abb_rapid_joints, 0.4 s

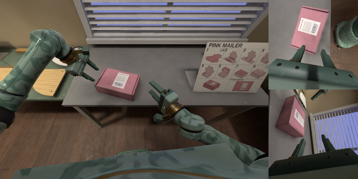R joints -3 43 -38 142 -25 -42 -21, 403 -118 186, 89 44 -12, 11 6 99, 55. L joints 59 36 -41 101 110 -114 -26, 524 161 184, 11 -41 -91, -93 29 -24, 55. Torso joints 300. Base. Head -6 56. Camera 152 -8 563, 55 -6 -83, -11 -99 0
T_ROB_R: MoveAbsJ [-2.7,43.3,-38.5,141.5,-25.0,-41.5,-21.2], vmax, fine, tool0;
T_ROB_R: g_MoveTo 55.4;
T_ROB_L: MoveAbsJ [58.6,36.5,-40.9,100.6,110.4,-113.7,-25.8], vmax, fine, tool0;
T_ROB_L: g_MoveTo 54.7;
Set_torso [300.0];
Set_base [0.0,0.0,0.0];
Set_head [-6.1,56.0];

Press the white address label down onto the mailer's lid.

Stop;
